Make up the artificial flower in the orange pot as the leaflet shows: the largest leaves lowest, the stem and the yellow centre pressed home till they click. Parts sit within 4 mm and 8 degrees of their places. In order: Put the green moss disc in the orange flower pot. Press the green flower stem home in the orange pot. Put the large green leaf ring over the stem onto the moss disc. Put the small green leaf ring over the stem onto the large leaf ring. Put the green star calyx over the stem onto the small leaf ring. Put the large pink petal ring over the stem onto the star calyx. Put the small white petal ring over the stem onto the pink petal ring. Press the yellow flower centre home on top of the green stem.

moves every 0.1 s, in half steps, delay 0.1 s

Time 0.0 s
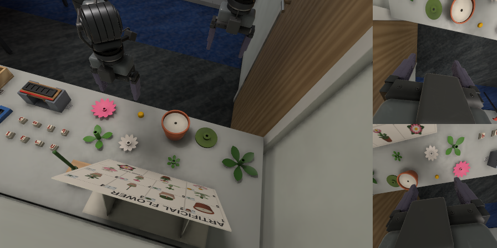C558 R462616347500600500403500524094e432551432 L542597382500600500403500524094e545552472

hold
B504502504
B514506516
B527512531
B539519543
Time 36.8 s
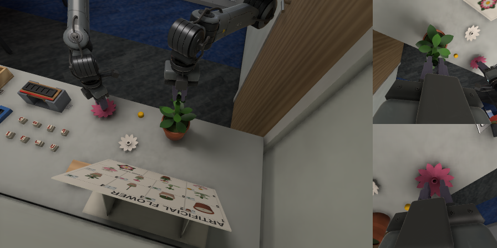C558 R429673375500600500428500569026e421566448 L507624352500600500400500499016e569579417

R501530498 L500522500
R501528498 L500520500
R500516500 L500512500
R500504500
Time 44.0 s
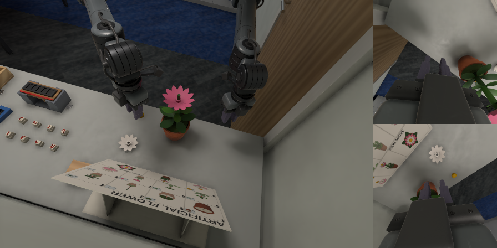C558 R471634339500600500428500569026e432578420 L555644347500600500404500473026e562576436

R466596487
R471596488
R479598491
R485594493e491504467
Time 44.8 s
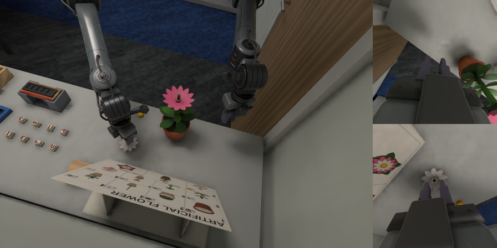C558 R461673335500600500428500570026e429579410 L555644347500600500404500473026e562576436

R500500500
hold
R500502500
R500510500
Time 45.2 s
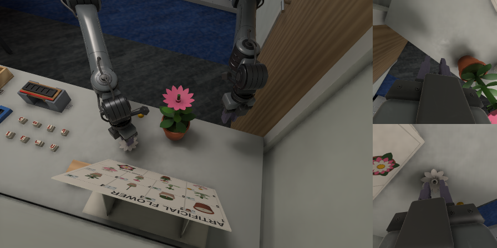C558 R461674335500600500428500570026e429579410 L555644347500600500404500473026e562576436

R500518500
R500524500
R500522500
R500512500
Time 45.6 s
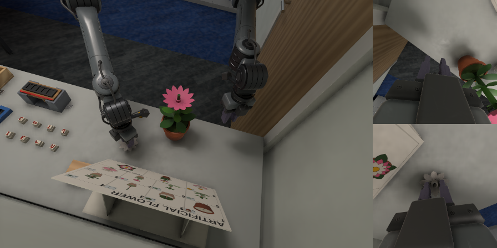C558 R461678335500600500428500570026e430579408 L555644347500600500404500473026e562576436

hold
hold
R500502500500500500474
hold
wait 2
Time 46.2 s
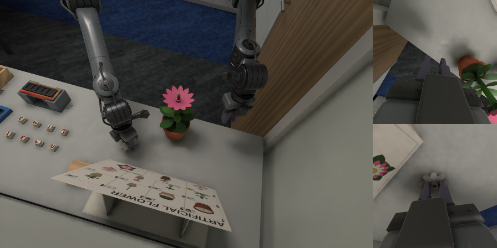C558 R461679335500600500428500570026e430579407 L555644347500600500404500473026e562576436

hold
hold
R502488501
R502464501
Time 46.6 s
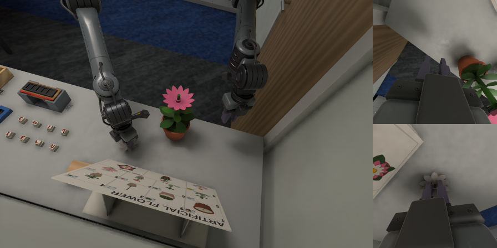C558 R461679335500600500428500570016e430579407 L555644347500600500404500473026e562576436

R500436500
R502410501
R504396501
R509392502
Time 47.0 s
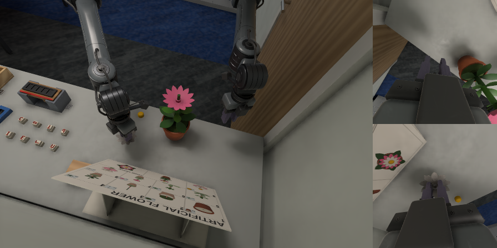C558 R462663335500600500428500570016e429579414 L555644347500600500404500473026e562576436

R512392505
R518394507
R526396509
R535398514
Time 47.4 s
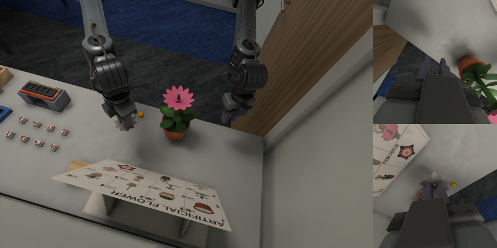C558 R465639336500600500428500570016e431578420 L555644347500600500404500473026e562576436

R551408519e515502497
R569424526
R585442529
R594458534
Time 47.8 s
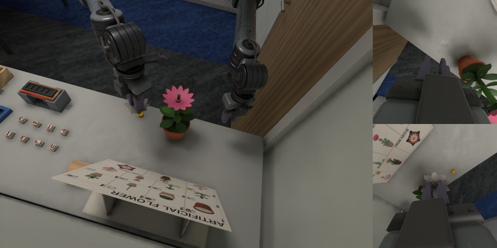C558 R477620341500600500428500570016e433578420 L555644347500600500404500473026e562576436

R599472538
R600482539
R591490534
R572496526
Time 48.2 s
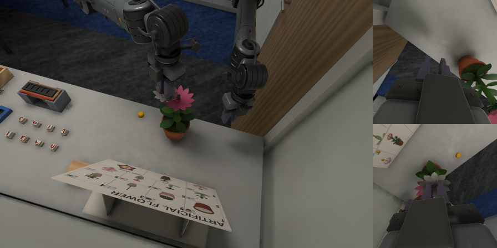C558 R499614349499600500428500570016e436579412 L555644347500600500404500473026e562576436

R546500517
R518500507
hold
hold
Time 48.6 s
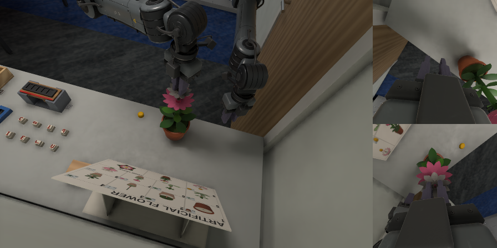C558 R507614352500600500428500570016e439580408 L555644347500600500404500473026e562576436

R501506498
R503512497
R501516498
R498518499
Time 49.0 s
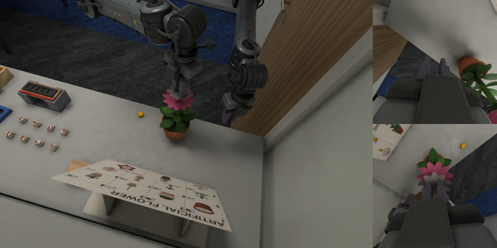C558 R507616352500600500428500570016e439580408 L555644347500600500404500473026e562576436

R498518499
R500518500
R500520500
R500518500
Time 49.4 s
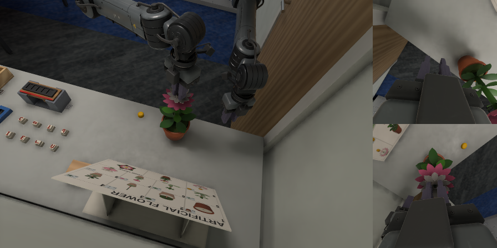C558 R507620352500600500428500570016e438580408 L555644347500600500404500473026e562576436

R500510500
hold
hold
R500500500500500500515
R500500500500500500510
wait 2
